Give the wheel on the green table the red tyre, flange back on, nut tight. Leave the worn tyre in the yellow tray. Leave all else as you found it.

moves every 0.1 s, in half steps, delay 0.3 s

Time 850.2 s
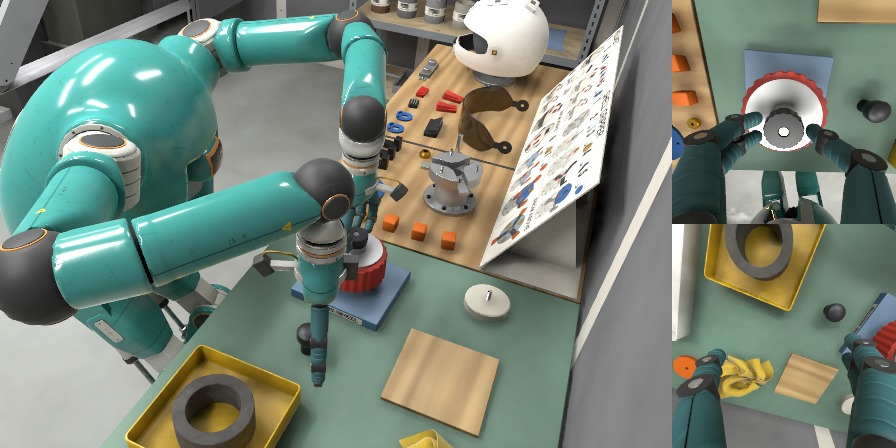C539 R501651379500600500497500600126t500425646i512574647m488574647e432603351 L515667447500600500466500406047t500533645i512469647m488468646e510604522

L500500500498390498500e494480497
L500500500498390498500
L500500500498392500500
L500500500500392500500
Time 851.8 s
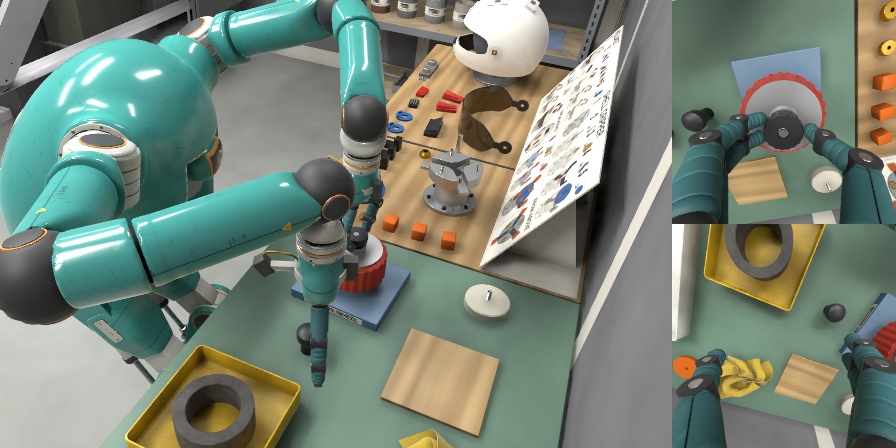C539 R501652379500600500497500600126t500425646i512574647m488574647e432603351 L515667447500600500562500578039t500530645i512474647m488473647e505591520

L502500502500586500500t500482495i500512496m500514496
L500500500502606502500t500485496m500512497
L500500500502610502500t500485496i500513496m500513497
L500500500502612502500e506516501
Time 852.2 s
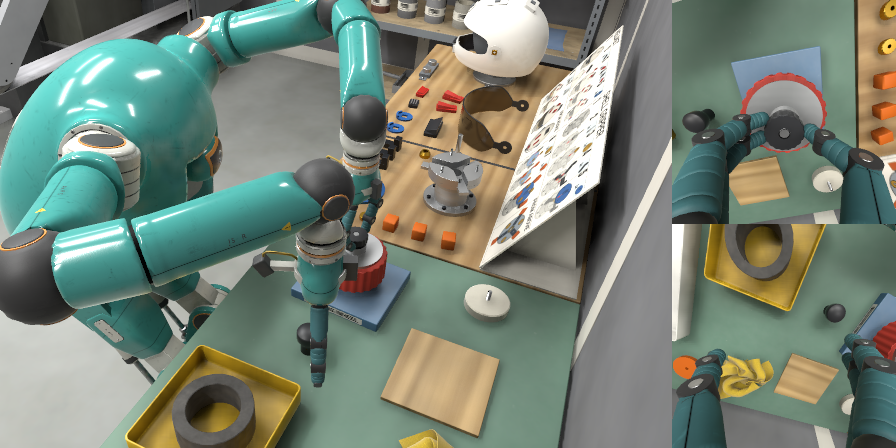C539 R501652379500600500497500600126t500425646i512574647m488574647e432603351 L515667447500600500577500564035t500528644i512476646m488475646e506593521

L498500500500612500500
L498500498500612500500t500483495i500514496m500514496
L498500498502612502500t500484496i500513497m500513497
L498500498502612502500t500482495i500514496m500514496
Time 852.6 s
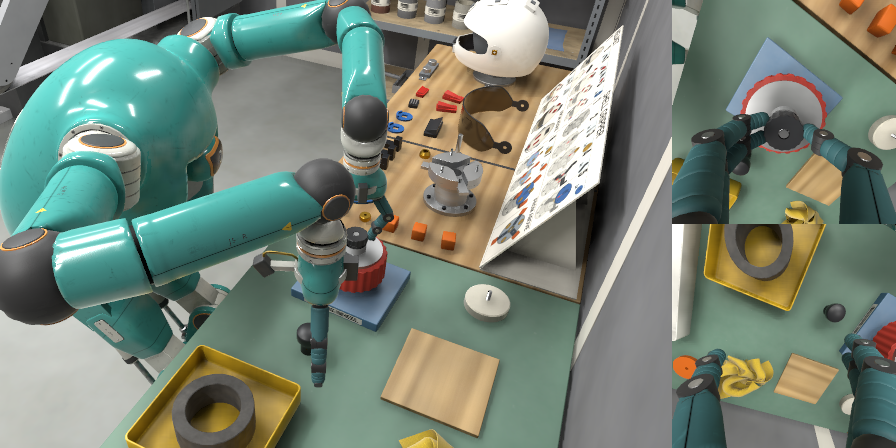C539 R501652379500600500497500600126t500425646i512574647m488574647e432603351 L515667447500600500600500498035t500528645i512476646m488475646e508596521

L498500498502610502500t500479493i500516495m500516495
L498502500502610502500t500477492i500518494m500518494
L496500500502612502500e502508502
L496500500502612502500
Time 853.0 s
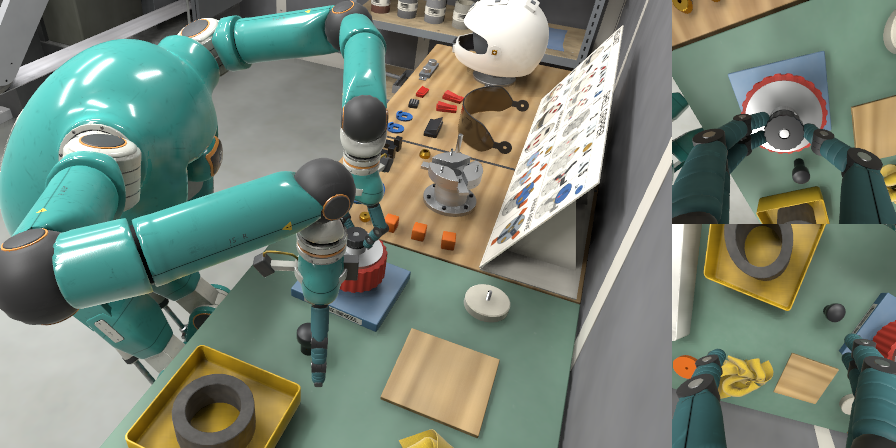C539 R501652379500600500497500600126t500425646i512574647m488574647e432603351 L515667447500600500565500424035t500528645i512476647m488475646e509600522

L496502500502612502500
L496500500502612502500
L496500500502610502500
L496502500502610502500
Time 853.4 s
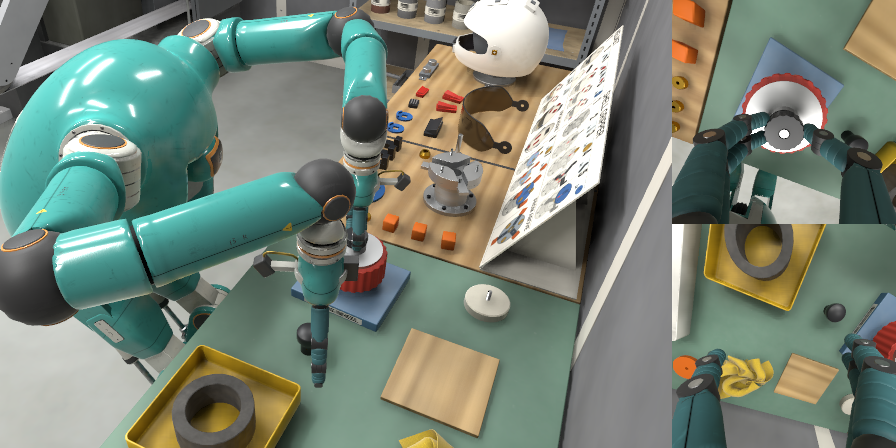C539 R501652379500600500497500600126t500425646i512574647m488574647e432604351 L515667447500600500488500401035t500528645i512477647m488475646e510603522

L496500502502612502500
L496500502502612502500
L496502502502612502500e500502500
L496502502502610500500
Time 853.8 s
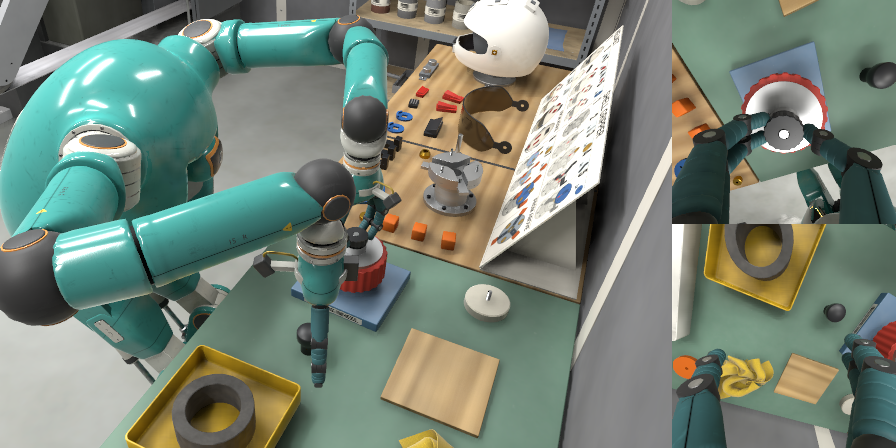C539 R501652379500600500497500600126t500425646i512574647m488574647e432603351 L515667447500600499419500441035t500527645i512476647m488475646e511607522

L496502502502610500500
L498500502504612502500
L498500502504612502500
L498502502502610502500
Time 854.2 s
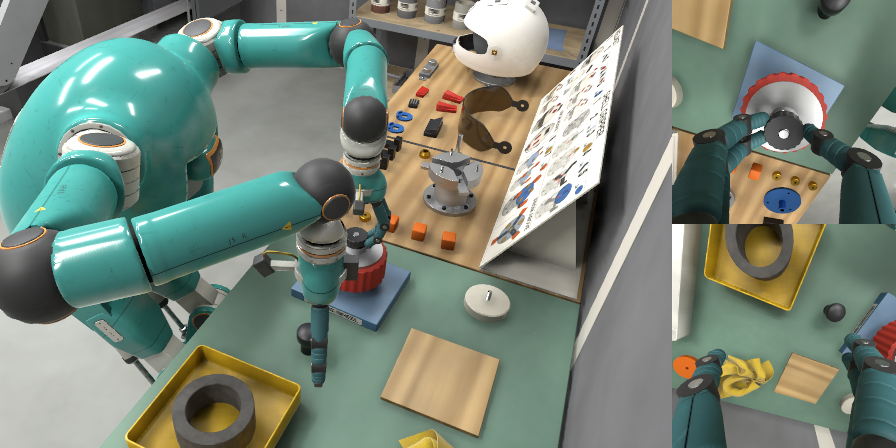C539 R501652379500600500497500600126t500425646i512574647m488574647e432603351 L515667447500600499405501530034t500527645i512476647m488475646e511609522

L498502502500604502500t500483495i500514496m500514496
L498500502500568500500t500494499i500505499m500505499
L500500502502528500500t500501500i500499500m500499500
L500502500502508500500t500502500i500498500m500498500
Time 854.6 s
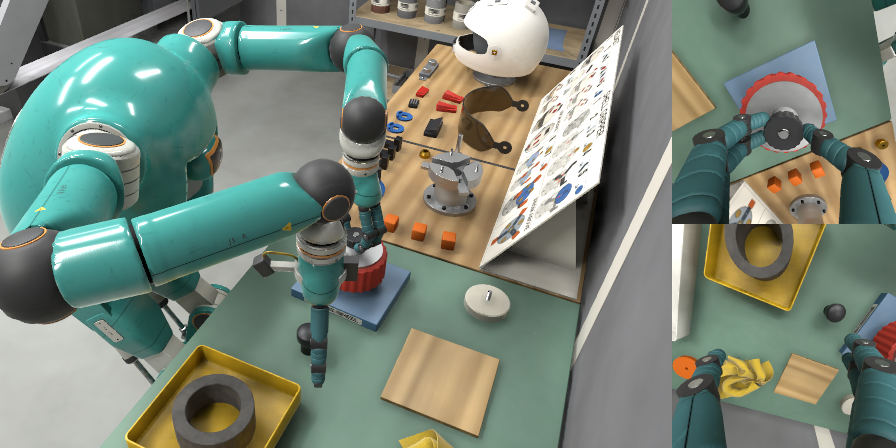C539 R501652379500600500497500600126t500425646i512574647m488574647e432603351 L515667447500600500449500586034t500527645i512476647m488475646e512611522

Lt500503500i500497500m500497500
Lt500504500i500497500m500497500
L500500500m500497500
Lt500501500i500496500m500497500
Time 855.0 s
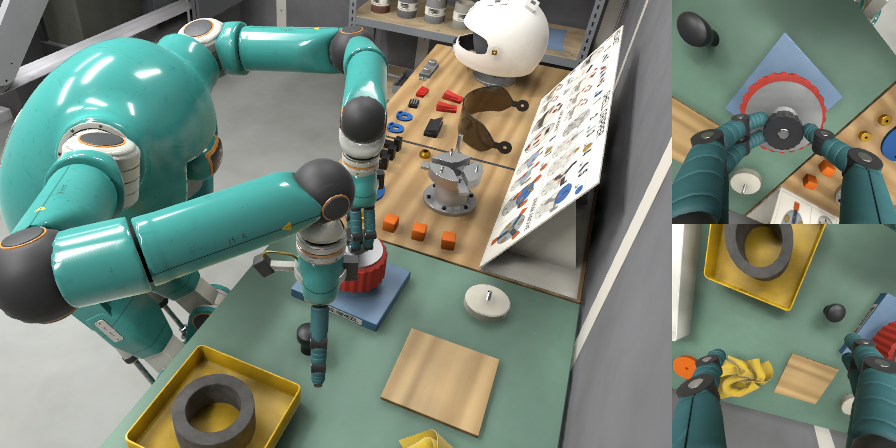C539 R501652379500600500497500600126t500425646i512574647m488574647e432603351 L515667447500600500479500598039t500529645i512474647m488473647e512612522

L500498500500492500500
L500498500498454500500t500500501
L500500500498414498500
L500500500500396498500t500501500
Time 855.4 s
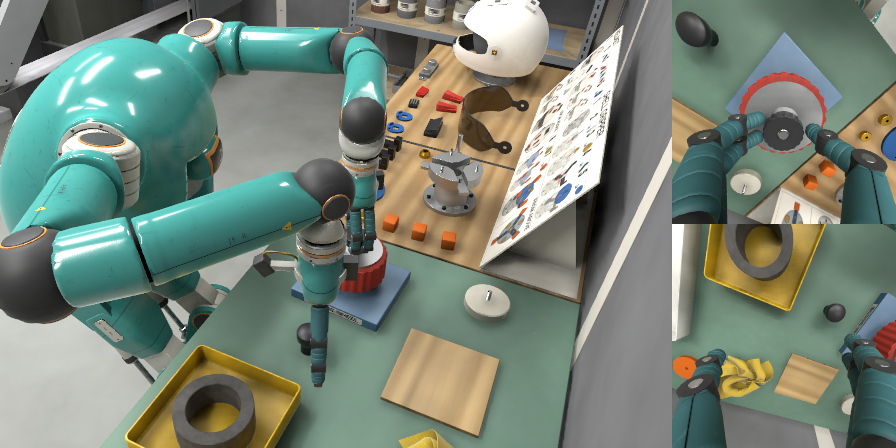C539 R501652379500600500497500600126t500425646i512574647m488574647e432603351 L515667447500600500479500598045t500532645i512471647m488469647e512612522

L500500500500392498500
L500500500498390498500e498484502
L500500500498390498500
L500500500498392498500
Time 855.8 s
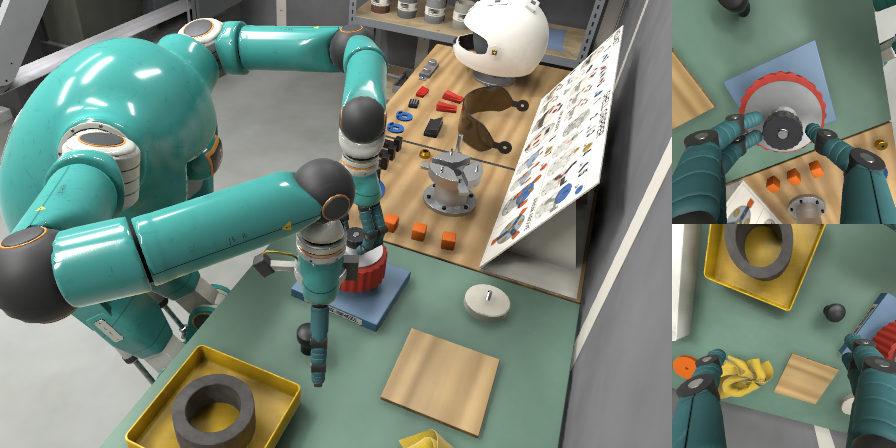C539 R501652379500600500497500600126t500425646i512574647m488574647e432603351 L515667447500600500432500573047t500533646i512469647m488468647e512611522

L500498500498392498500
L500500502498390500500
L500500500498390500500
L502500500500392498500
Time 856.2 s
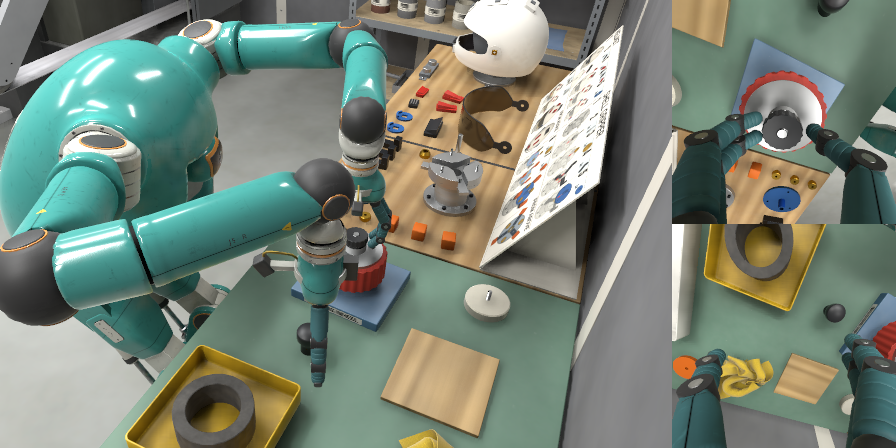C539 R501651379500600500497500600126t500425646i512574647m488574647e432604351 L515667447501600500400501500048t500533645i512468647m488468647e511608522

L500500500500392498500
L500500500498390498500
L500500500498390498500e498482500
L500500500498392498500
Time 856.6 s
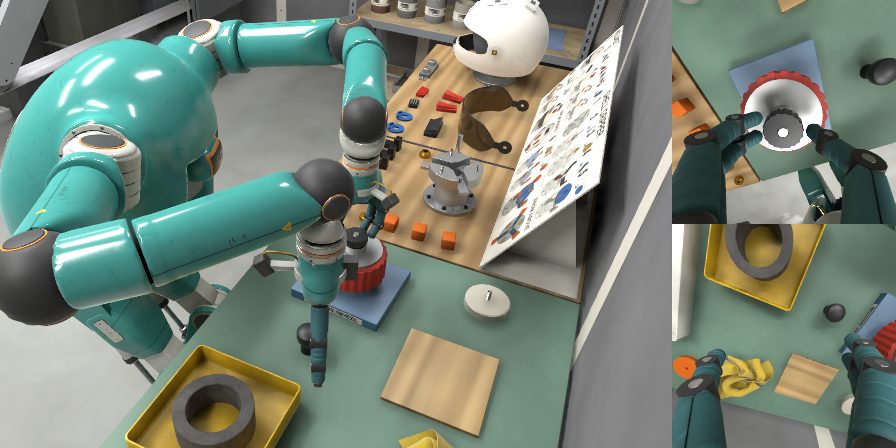C539 R501652379500600500497500600126t500425646i512574647m488574647e432604351 L515667447500600500431500427048t500533645i512468647m488468647e511606522

L500500500500392498500
L500500500500390500500
L502498500498390498500
L502500502498390498500e494480499
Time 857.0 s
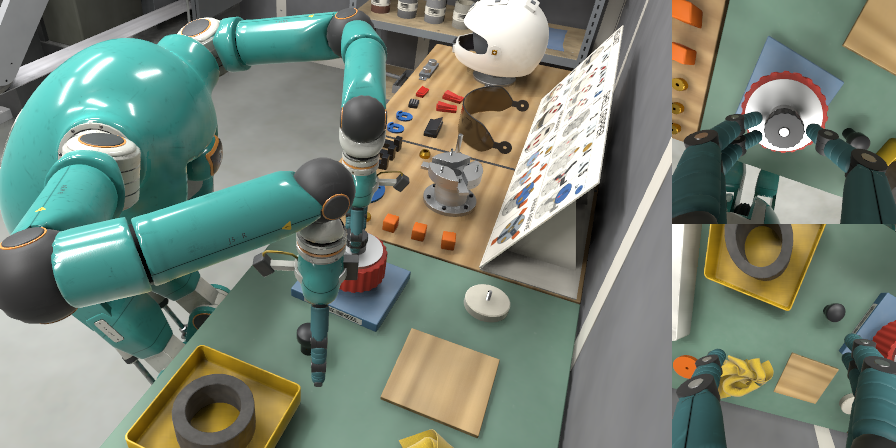C539 R501652379500600500497500600126t500425646i512574647m488574647e432603351 L515667447500600500516500401048t500533645i512468647m488468647e510602522

L500500500498392498500
L498500500500392500500
L500498500498392500500
L500500500498390498500
